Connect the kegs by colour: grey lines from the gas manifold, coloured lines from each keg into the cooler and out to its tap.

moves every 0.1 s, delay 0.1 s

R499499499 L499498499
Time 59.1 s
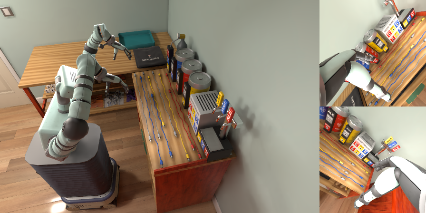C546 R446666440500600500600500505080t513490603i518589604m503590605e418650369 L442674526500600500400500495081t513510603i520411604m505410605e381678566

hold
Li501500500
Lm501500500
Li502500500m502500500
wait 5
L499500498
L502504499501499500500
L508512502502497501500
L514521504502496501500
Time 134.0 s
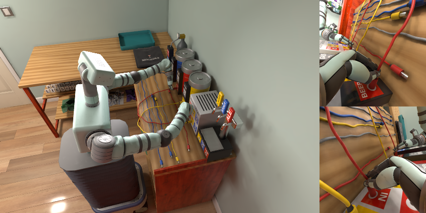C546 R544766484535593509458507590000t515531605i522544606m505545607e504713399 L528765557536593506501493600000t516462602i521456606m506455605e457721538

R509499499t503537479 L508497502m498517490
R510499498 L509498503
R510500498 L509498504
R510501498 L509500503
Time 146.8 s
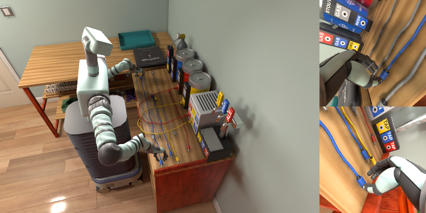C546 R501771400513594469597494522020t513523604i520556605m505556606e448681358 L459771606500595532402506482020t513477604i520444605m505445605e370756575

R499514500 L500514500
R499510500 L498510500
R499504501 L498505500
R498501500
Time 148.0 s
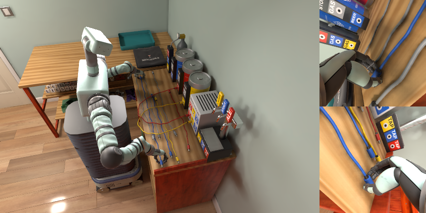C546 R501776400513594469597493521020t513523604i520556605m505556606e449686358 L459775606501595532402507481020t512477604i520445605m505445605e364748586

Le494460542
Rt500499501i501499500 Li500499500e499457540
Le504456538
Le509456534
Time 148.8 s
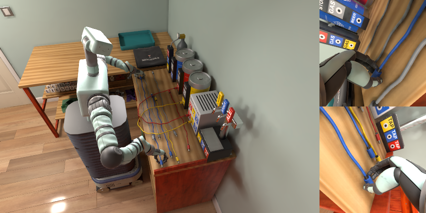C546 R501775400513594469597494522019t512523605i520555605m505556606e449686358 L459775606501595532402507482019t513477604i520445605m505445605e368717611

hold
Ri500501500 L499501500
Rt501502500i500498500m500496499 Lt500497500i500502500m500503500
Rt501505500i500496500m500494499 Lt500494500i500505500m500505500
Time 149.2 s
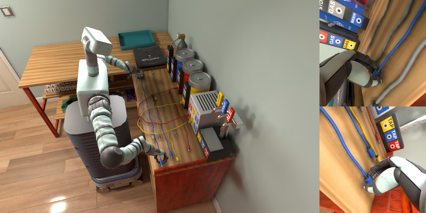C546 R501776400513594470597493522019t512523604i520555605m505555605e449686358 L459775606500595532402507482019t512476605i520444605m505445605e368717611

Rm500495500 Lm500505500
Rt500505500i500495500m500496500 Li500506500
Rt500499500i500494500m500501500 Lt501500499i500507499m500500499
Ri500494500 Lt501496499i500503499m500502499
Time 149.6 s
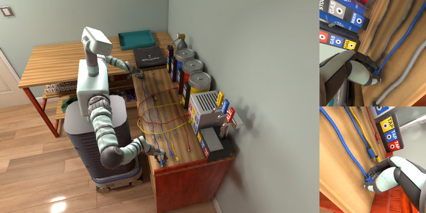C546 R502775400513594470597493522014t513526605i520553606m505552606e449686358 L460775606501595532402507482014t512474605i521447606m506448606e368717611

Ri500492499 Lt501487496i499506498m500507497
Rt500503500i500496499m500499500 Lt502478493i498510497m499511496
Rt501513497i499492497m500494498 Lt503474489i497514495m499513494
Rt502521493i498488496m500490496
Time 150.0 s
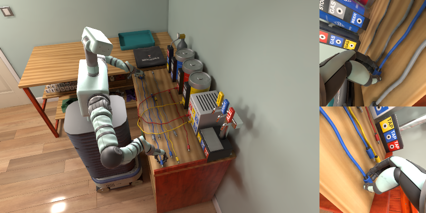C546 R502775400514594470597493521013t512526605i520552606m505551605e449686358 L460775606501595532402507482011t513471605i520447606m505448606e368717611

Rt503525490i497484494m499488495
Rt503523490 Lt502476490
Rt503523490m499488494
hold
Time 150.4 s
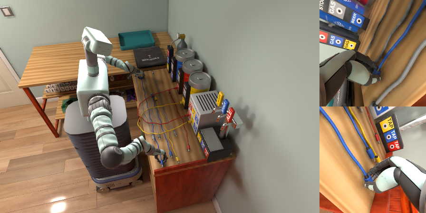C546 R502775400513594470597493522010t513529604i520552606m505551605e449686358 L460775606501595532402507482010t513471605i519447606m506448605e368717611

L499500500
R499497499 L499496500
R502490500 L500489500
R512474505t502520492i498486495m499489495 L504473500t501479492i499512496m499512495
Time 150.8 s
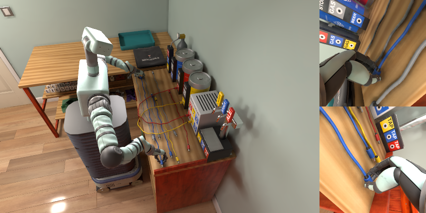C546 R502774400513594469597494521010t513528604i520551606m506551605e449684358 L460774606500595532402507482010t513471605i519447606m506449605e368716612

R520459510t502516494i498488496m499491496 L509459500t501483494i499510497m499510496e512472513
R522452514 L513451499e516466515
R520449518500499500500t502517494i498489496 L515450497t501481493
R513449521500496500500 L513449494500504500500t502478491i498511496m499511495
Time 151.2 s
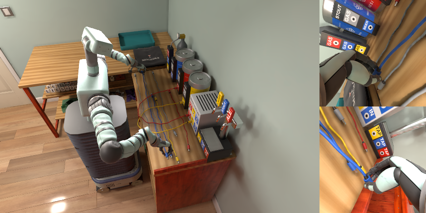C546 R511754406513594469597494522010t512527604i521551606m505551605e449675360 L465754605500595532402507482011t512472605i520448606m506449605e375703618

R506449523500492500500t502519493 L509449492501508500500t502476490i498512496m499512495
R501453524499486500500t503521492i497488495m499490495 L506453490501514500500t502475489i498513495m499513494
R499459524499480500500t503523491i497487495m499489495 L505459490501520500500
R500472524500476500500t503524490i497486495 L504473490501523500500
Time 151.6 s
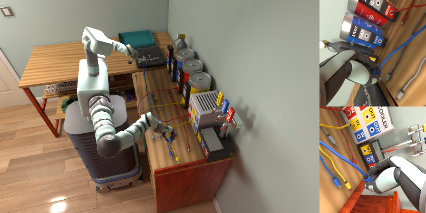C546 R514733418520594472589495546010t512527604i520550606m505550605e447667361 L469732601508594532400506507010t512471605i520448606m505449605e376691619

R501486525500475500500m500489495 L503486490501524500500
R500495524499475500500 L501494489501525501500
R497498524499475500500 L499498488501525501500e493511499
R493499523500475501500 L498499488501524500500
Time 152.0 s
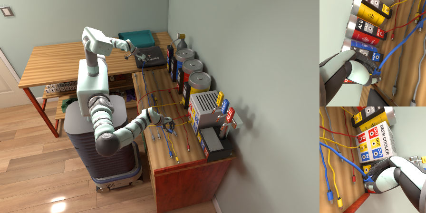C546 R514730428528594478569496573010t512528604i520550606m505550605e448668361 L470730596517594529408505539010t512471605i520448606m505449605e373694618

R490499521500476501500 L500500489501524500500
R489499521499476500500 L504499490501525501500
R488500521499475500500t504521492i497488495m499490496 L507499491501525501500
R490503519499475501500t503519493i498489496m499491496 L510502492501524501500
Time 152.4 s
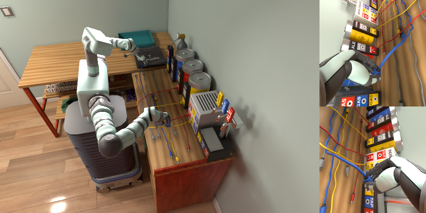C546 R510730438534594489538498593010t512528604i520550606m505550605e450670361 L472731591526594522429503570010t512471605i520448606m505449605e376694619

R493509518499475501500t503517494i498490496m499492496 L512508493501525500500
R504521517500475500500e524524506 L517520497501525500500e530511505
R517532516500475500500t503520493i498488496m500491496e532534510 L524530502501524500500e538527504
R529538514499476500500t504522491i498487495m500490495 L532536506501523500500e545541500
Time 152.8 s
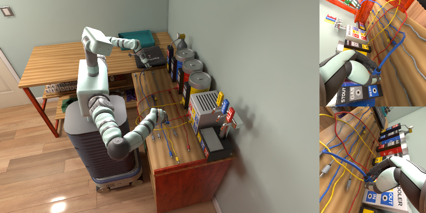C546 R512740446534594501501499600010t512527604i520550606m505550605e460681364 L481739590532594513459502591010t512471605i520448605m505449605e388698621

R536540512499478500500t504525490i497486495m500489495 L538539507501521501500
R539540510499484500500 L540539507502516500500
R539540508499491499500 L539538508502510500500
R538534507499496498500 L537532508501504500500
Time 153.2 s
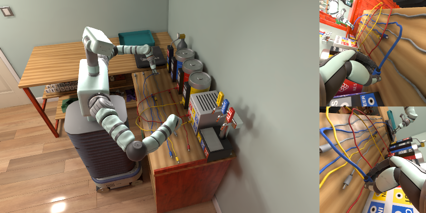C546 R532760452532594509475499597010t512528604i519550606m506550605e474700374 L501759593533594505484501599010t512471605i520448605m505449605e410716616

R534526507 L534524507
R524514505 L524513506
R514503502 L513504504
R505498500
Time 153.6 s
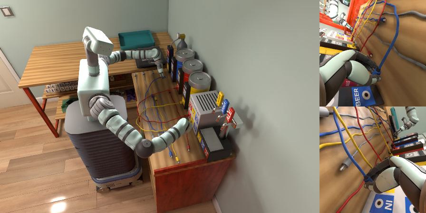C546 R541766454533594509475500597010t512528604i519550606m506550605e480708382 L510765595533594505484501599010t512471605i520448605m505449605e422721611

Rt504518494i499489496m498491496 L499498500
R499498499500500500500t504517494i499490496
hold
Rm500492496
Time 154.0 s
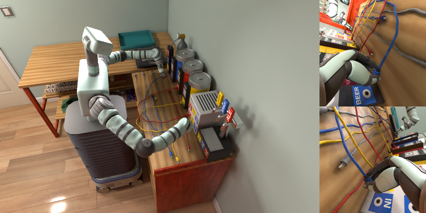C546 R541766454533594509475500597010t513527605i520551606m505550605e481708383 L510765595534594505483500599010t512471605i520448605m505449605e422721611

hold
hold
hold
hold
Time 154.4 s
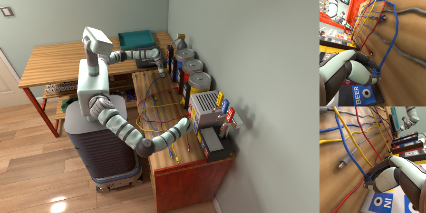C546 R541766454533594508475500597010t513527605i520551606m506550605e481708383 L510765595534594506483500599010t512471605i520448605m505449605e422721611

hold
R507498500500501501500 L506499502500500499500
R513498501500502502500t501518494 L512499504501500498500
R516498501499502502500 L515500505501500497500
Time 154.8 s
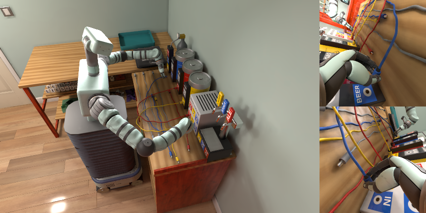C546 R544766454532595508476500597010t513527605i520551606m506550605e482709385 L513765596535593506483500599010t512471605i520448605m505449605e425722610

R515498501499502502500 L515500504
R512498501 L512499503501500498500
R509498501 L509498501
R507498501 L507497501
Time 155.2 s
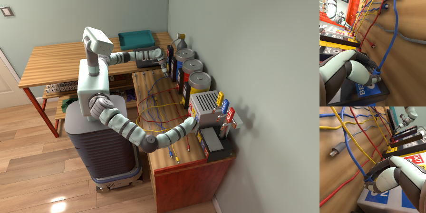C546 R551766455530595507478500598011t513527605i520550606m506550605e486710390 L519765598538592507483500599010t512471605i520448605m505449605e430722607

R506498501 L506498501500500500500
R506498502 L506498501
R507498502t502519493 L507498502
R506499501t501521492i498488496m499490496
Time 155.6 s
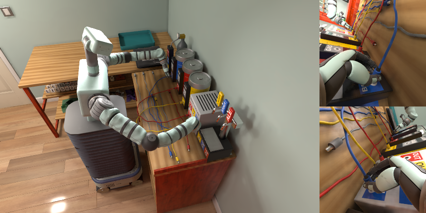C546 R553766455530595507478500598010t514527605i521551606m506550605e487710393 L522765598538592506484500599010t513471604i520448605m505449605e434722605

Rt501524490i497487495m498489495
Ri497486495 Lt501477490
hold
Rt501518493i498489496m500491496 Lt500482493i498510497m499510496
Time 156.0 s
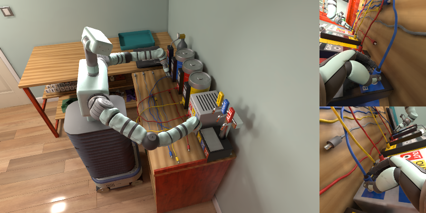C546 R553766455530595507478500597010t514528604i521551606m504550605e487710394 L522765598538592506484500599010t513471604i520448605m505449605e434721605

R500499499t500506498i499496499m501497499 L500499500t500494498i499503499m500504499
R498499499t500499500i499500500m501500500 L499499500500500500500t500501500i500499500m500499500
R497500499500499499500t500499500i500501500m500501500 L497499500500501500500t500501500i500499500m500499500
R494500498499496499500t500499500i500502500m500502500 L495499499501503500500t500501500i500499500m500498500
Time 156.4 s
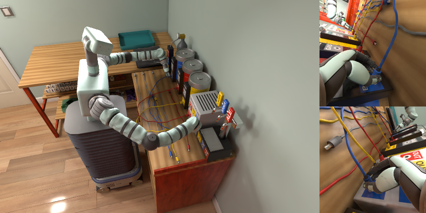C546 R553766455530595507477500597014t514526605i520553606m505552605e487710393 L522765598537593506484500599014t513473605i520446606m505447606e434722605

R490501497498492497500t500498500i500502500m500502500 L491500498503506501500t500502500i500498500m500498500
R487502496498489496500t500497500i500503500m500503500 L487500497504509502500t500502500m500498500
R487501496498488496500t500498500m500502500 L487500497504510502500
R490501497498490496500i500501499m500501500e500498498 L490500497503509501500t500502500i500501500
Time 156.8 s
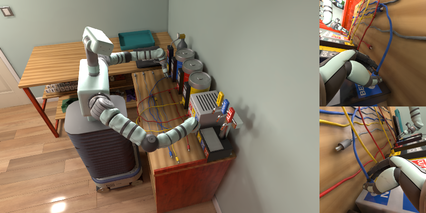C546 R548767454534593509461505592019t513523605i521556606m505555605e485711390 L517766598536593506498494600018t512475605i520444606m505444606e432721606

R495501498498494498500 Lm500501500
R498499500t499501500i500499499 L498499499
R499498501500500500500 L499498500500501500500
R499498500
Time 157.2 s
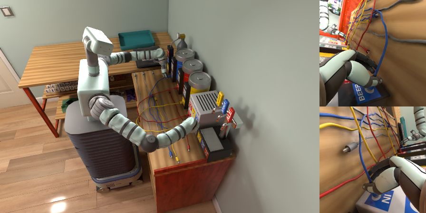C546 R548768454535593509458507591018t513524605i520555605m505555605e485710390 L517766598536593506501493600018t512476605i520445606m505445606e432721606

hold
Lm500500499
L499499499
hold
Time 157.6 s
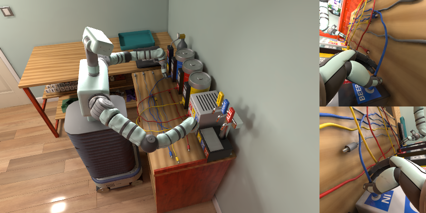C546 R548768454535593509459507591018t513524605i520555605m505555605e485710390 L517766597536593506501493600018t512476605i520445606m505446605e432721606

L499499498
hold
hold
hold
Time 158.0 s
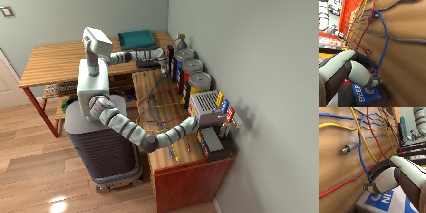C546 R548768454535593509459507591018t513524605i520555605m505555605e485710390 L517767597536593506501493600018t512476605i520445606m505445605e432721606

R498498499t500505500i500495500m500495500 Lt500494500i500507500m500505501
Lm500505501
Rt500505500i499495500m500494500 Lt500494500i500507500m500505500
Rt500505500i499495500m500494500 Lt500494499i500508499m500507499
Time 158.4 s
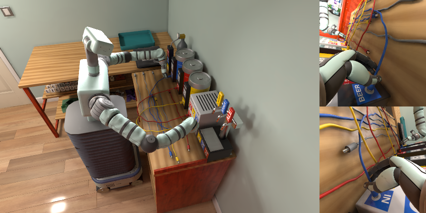C546 R548768454535593509459507591008t513529605i520551606m505549606e485710390 L517767597536593506501493600007t513470605i521452606m505451606e432721606

Rt500505500i500494500m500494500 Lt500494500i499508499m500506499
Rt500505500i500494500m500494500 Lt500499500i499508499m500506500
R499499500t500507499i500493499m500499499 Lt501492498i498507498m500504499
Rt500502499i499492498 Lt502477491i496514495m499511495
